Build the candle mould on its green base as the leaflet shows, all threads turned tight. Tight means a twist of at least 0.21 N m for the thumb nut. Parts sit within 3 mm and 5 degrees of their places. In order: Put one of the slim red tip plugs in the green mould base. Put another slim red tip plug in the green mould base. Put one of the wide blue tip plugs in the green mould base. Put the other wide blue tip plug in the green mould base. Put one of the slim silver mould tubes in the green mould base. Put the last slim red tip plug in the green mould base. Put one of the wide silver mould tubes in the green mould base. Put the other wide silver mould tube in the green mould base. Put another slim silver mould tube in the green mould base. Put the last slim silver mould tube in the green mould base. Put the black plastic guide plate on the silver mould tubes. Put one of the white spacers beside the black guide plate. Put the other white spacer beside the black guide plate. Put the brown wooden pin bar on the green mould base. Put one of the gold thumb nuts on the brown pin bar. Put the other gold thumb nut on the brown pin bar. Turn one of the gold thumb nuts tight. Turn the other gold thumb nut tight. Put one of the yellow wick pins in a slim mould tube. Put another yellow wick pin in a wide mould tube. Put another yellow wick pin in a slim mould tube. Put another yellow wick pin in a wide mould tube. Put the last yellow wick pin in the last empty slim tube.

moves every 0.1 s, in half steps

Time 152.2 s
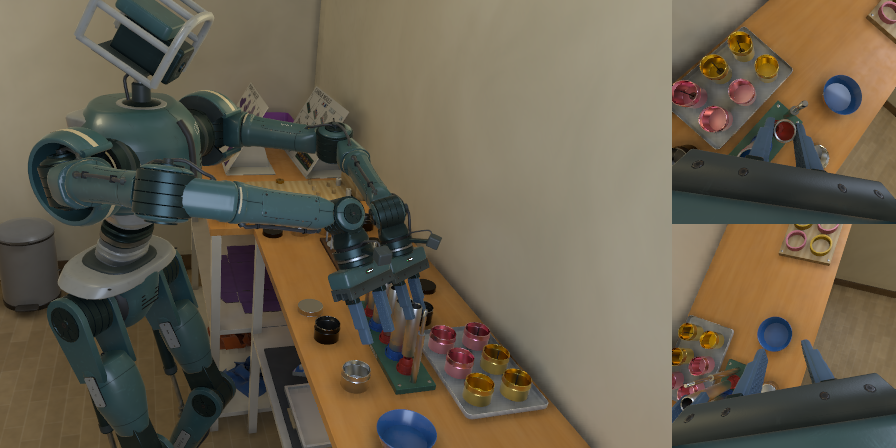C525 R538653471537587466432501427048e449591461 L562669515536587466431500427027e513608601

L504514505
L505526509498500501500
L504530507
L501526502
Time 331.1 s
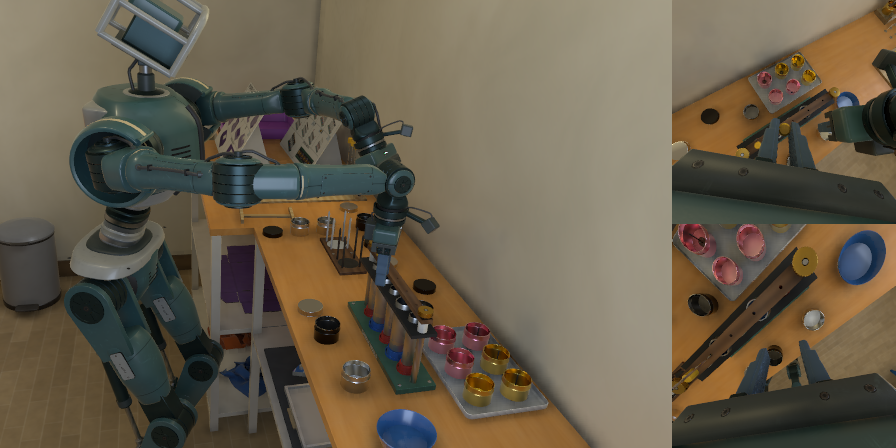C525 R542654525501600501480501402042e471599500 L550628556549583472453498412014e489592637

L500570500
L499576498
L499582498
L499578498e505534503
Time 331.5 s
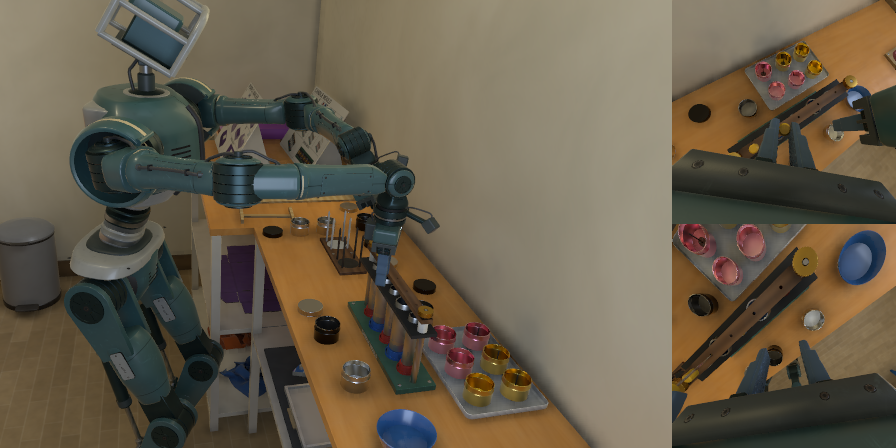C525 R542654525501600501480501402042e471599500 L550646555549583473453498412015e491601638

L498572501e504528501
L497562499
L499548498
L499534498
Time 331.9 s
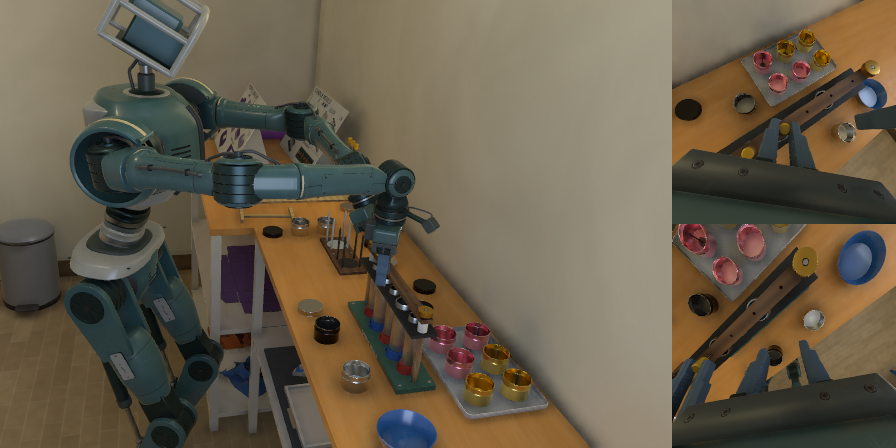C525 R542654525501600501480501402042e471599500 L550658555549583473453499412015e491607638

L497528499
L497524499
L497516499
hold
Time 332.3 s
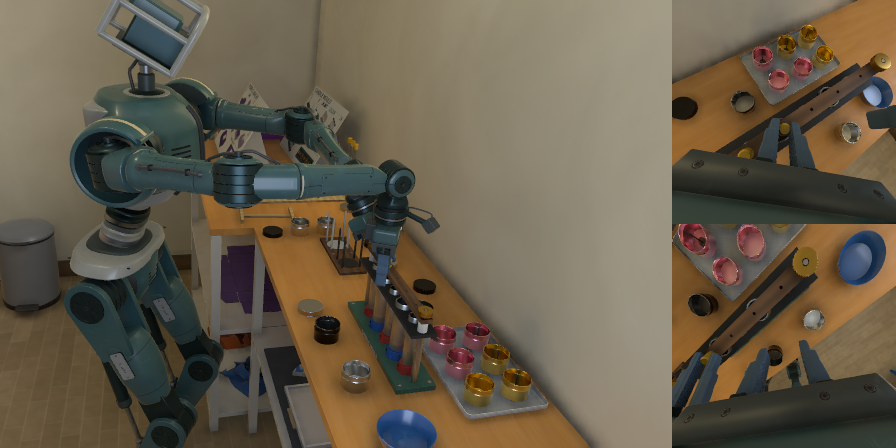C525 R542654525501600501480501402042e471599500 L550662556550582473453499412014e491610638

hold
L497502499499502503510
hold
hold
hold
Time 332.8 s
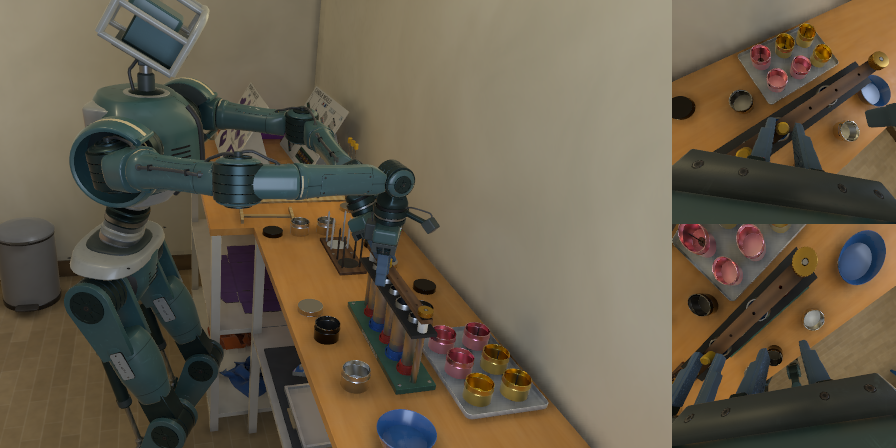C525 R542654525501600501480501402042e471599500 L550662555549583472453498412024e491610639

L503484501
L503454501
L499436515502496499500
L494440544502488499500e502456537
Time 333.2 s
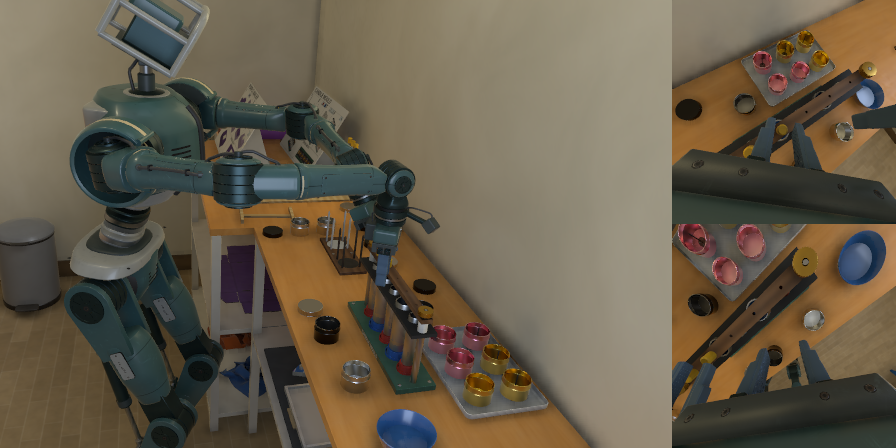C525 R542654525501600501480501402042e471599500 L550654557549583473454498411024e492606640

L491458575500484500500e502462571
L488484599500484500500e501478592
L488498609500484500500e496488598
L486502612500484500500e490494598
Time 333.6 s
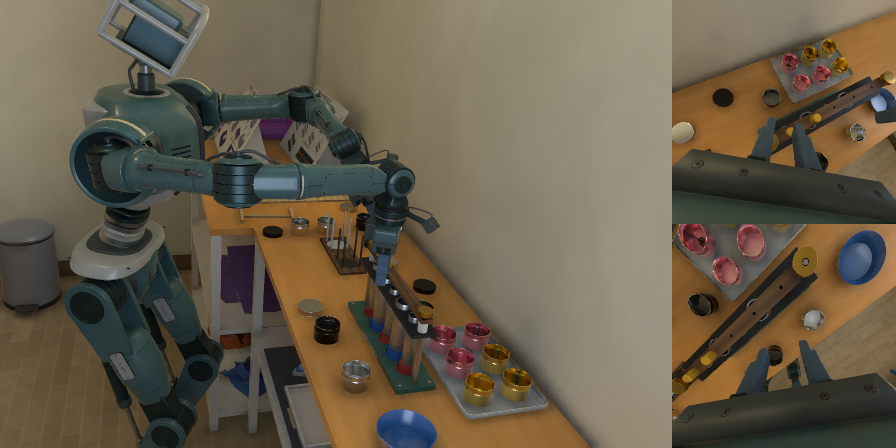C525 R542654525501600501480501402042e471599500 L547649576552583479465498406024e491600658

R500500500 L487500614500484500500e483492596
L486502612501484502500
L484504611501484502500
L484502613502484499500
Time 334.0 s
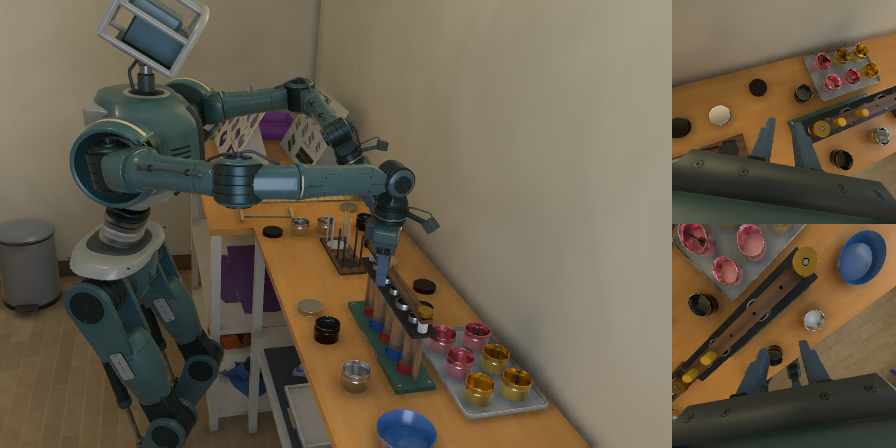C525 R542654525501600501480501402042e471599500 L544649601554583485477498403024e486600679

L486500612502484499500
L486500612501484502500e455498580
L486500612501484502500e450500578
L486500612500484500500e444502573
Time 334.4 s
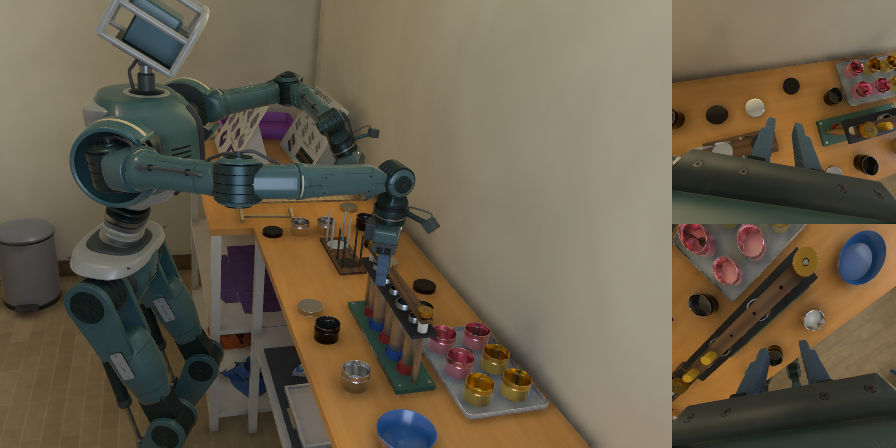C525 R542654525501600501480501402042e471599500 L541648627556583492488499401024e476600698

L486502610500484500500
L486500610502484499500
L484500611503484501500
L486500610501484502500
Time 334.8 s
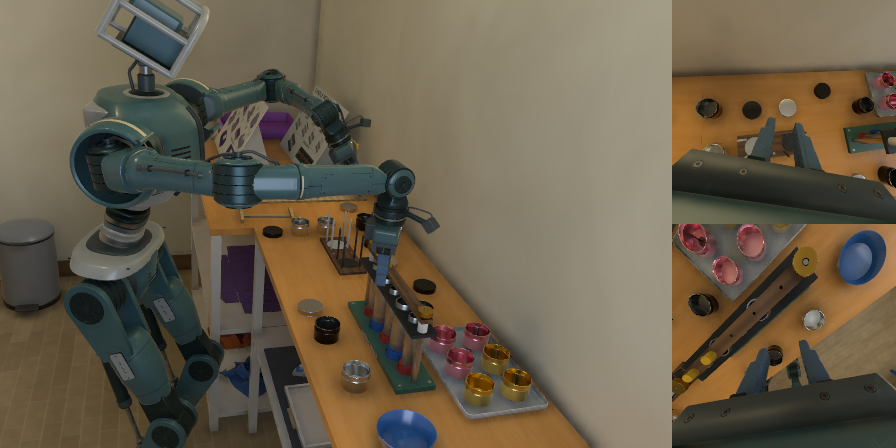C525 R542654525501600501480501402042e471599500 L537649651556583500501499400024e462603712

L486500610500484500500
L486500612500484500500
L486500612500484500500e432508535
L484500611502482499500
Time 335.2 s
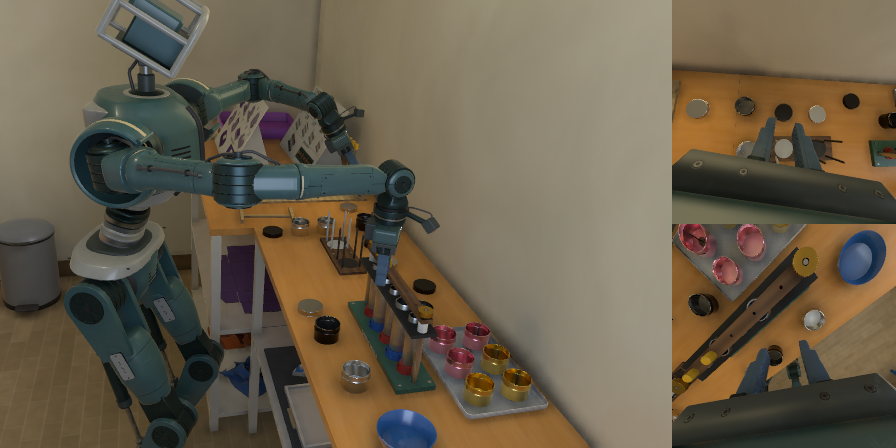C525 R542654525501600501480501402042e471599500 L534649676556582506513499401024e446606722

L484500611502482499500
L486500612501484502500
L486500612501484502500
L484500613502484499500
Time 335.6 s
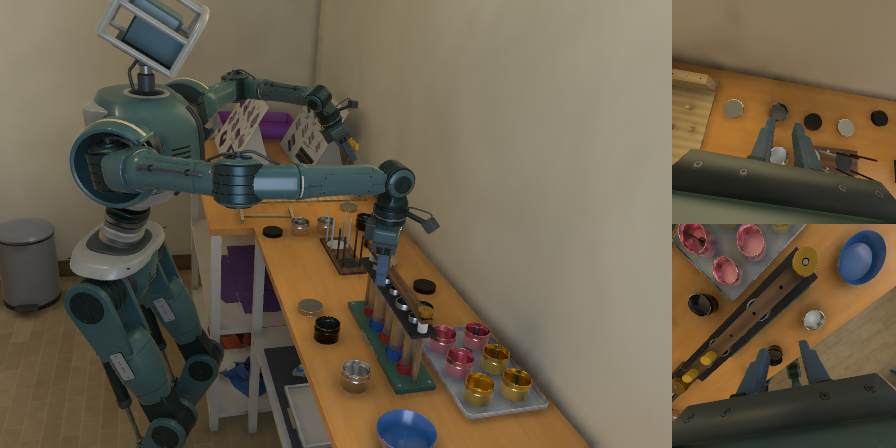C525 R542654525501600501480501402042e471599500 L530648701555583514525499403024e433609727

L484500611502484499500
L486500610500484500500
L486500610500484500500
L484500611500484500500
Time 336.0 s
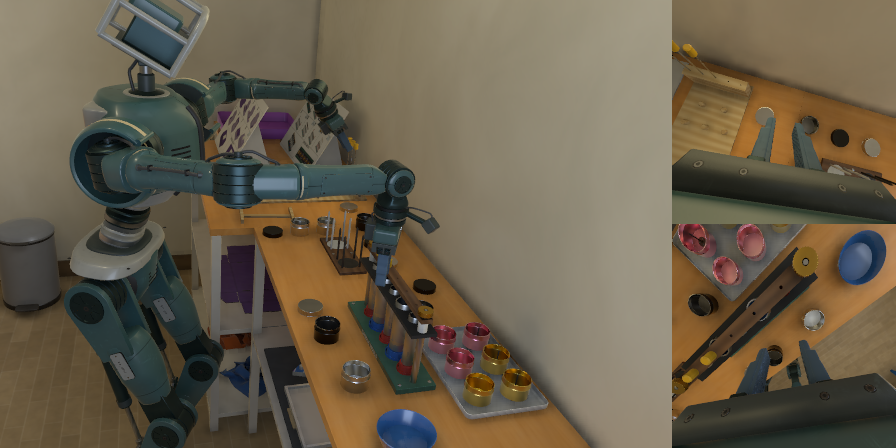C525 R542654525501600501480501402042e471599500 L526649726553583520537500407024e424611728

L484500611502484499500
L484500611502484499500
L486500610500484500500
L484498613500482500500
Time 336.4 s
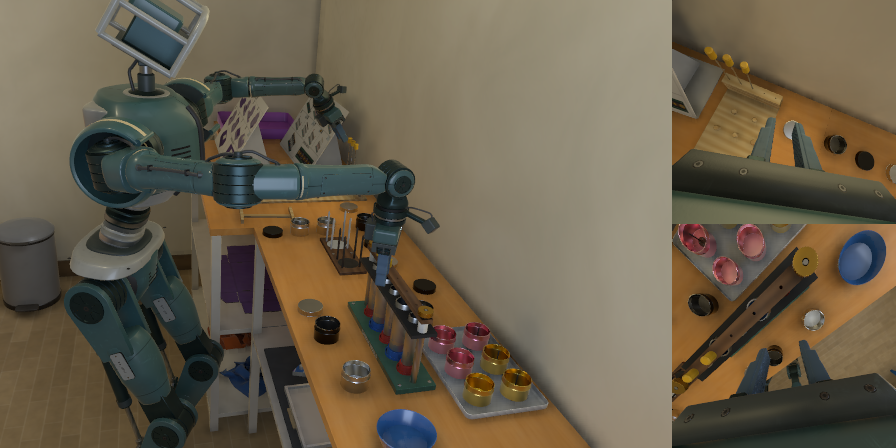C525 R542654525501600501480501402042e471599500 L522649751550582527548499412024e421612729

L486498610502484499500
L486500610502484499500
L484500611502484499500
L484500611502484499500
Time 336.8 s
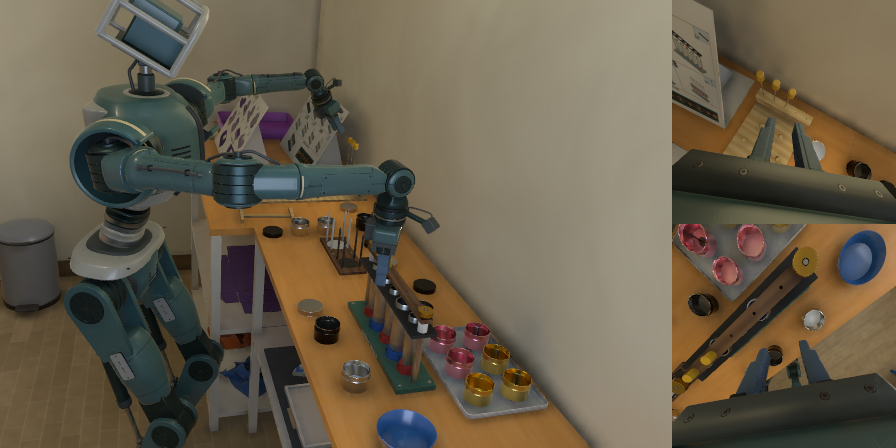C525 R542654525501600501480501402042e471599500 L519648776546582533558500419024e424611728

L486508597502484499500
L491524568500486500500
L495526542501490502500
hold
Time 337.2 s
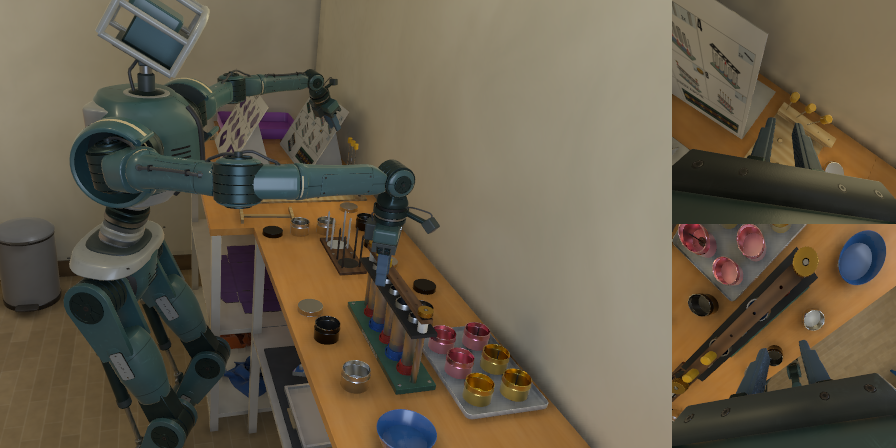C525 R542654525501600501480501402042e471599500 L516652792543582537566500425024e432610727

L501502502502498499500
hold
hold
B496502497
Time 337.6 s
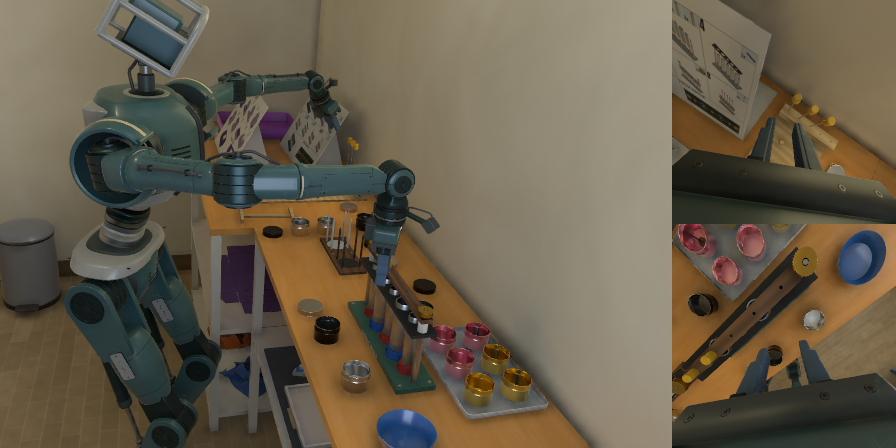C525 R542654525501600501480501402042e471599500 L516653792542582538567500426024e432610727

L500500500 B485507487
B474513477
B470515474
B476512480
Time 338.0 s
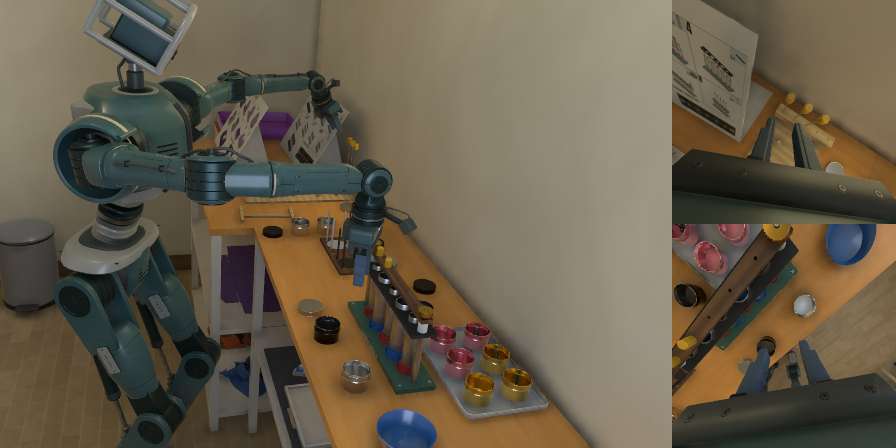C525 R529654523501600501474501403042e456599502 L518652791545582536562500422024e430610730

B488506489
B489505490
B480509482
B471513475
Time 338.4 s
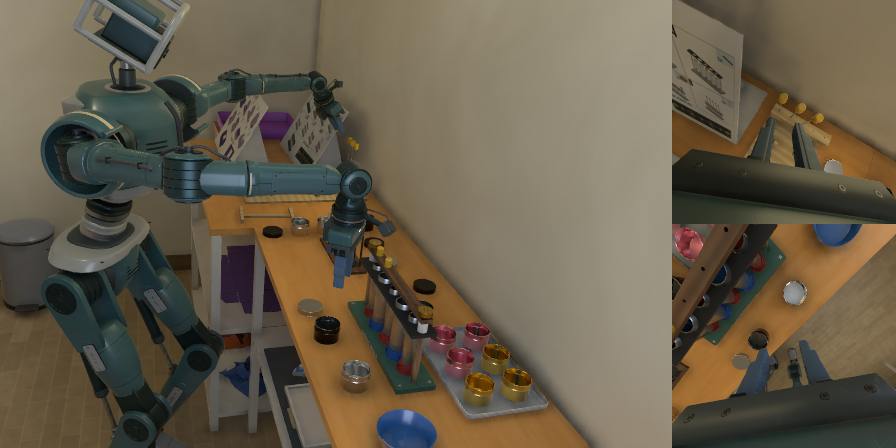C525 R520655521500600501470501405042e445599503 L521653789546582534559501419024e430610733

B472513477
B483508486
B490505491
B485507486
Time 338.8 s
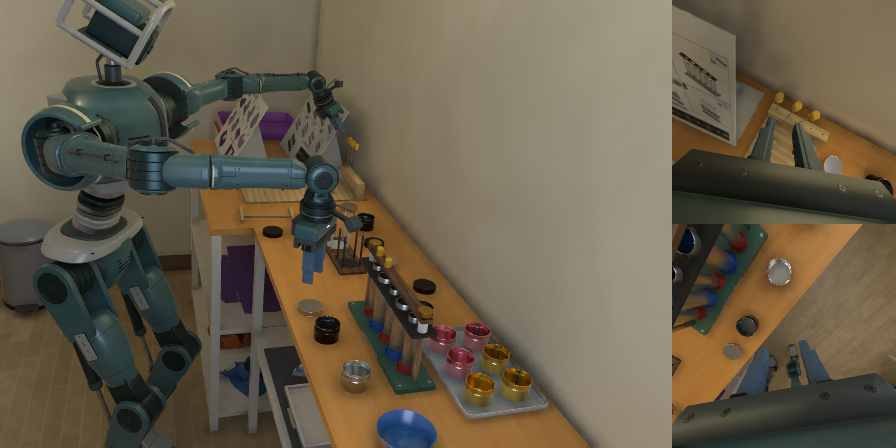C525 R507654520501600501465501406042e432599506 L521653788548582532555500416024e428610736

B474512477
B470514474
B478511481
B489506491
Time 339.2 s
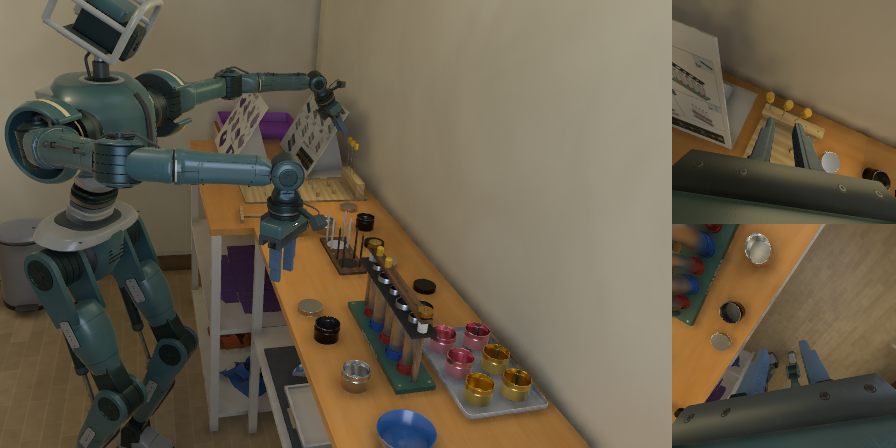C525 R490653520501600501459501409042e416599510 L523652786550582528549500413024e427610740

B488507490
B479512480
B472517473
B475515477
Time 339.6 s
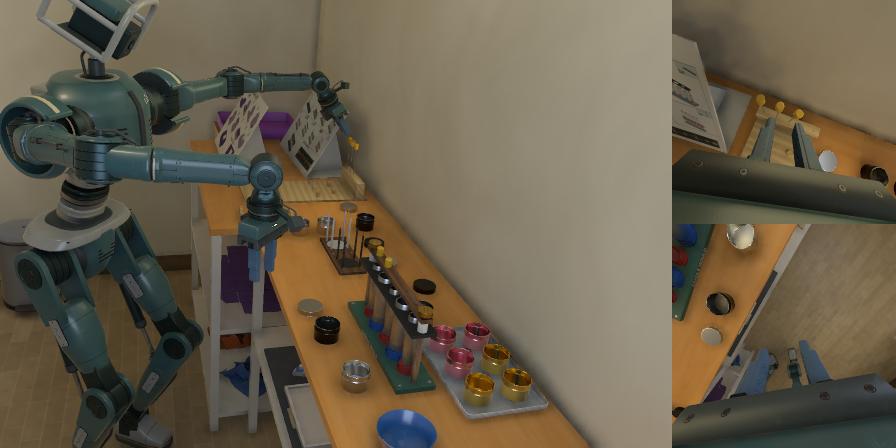C525 R479654520501600501454501411042e403599515 L526652783551582525544500410024e427610744

B486508488
B491506492
B486511486
B477518477
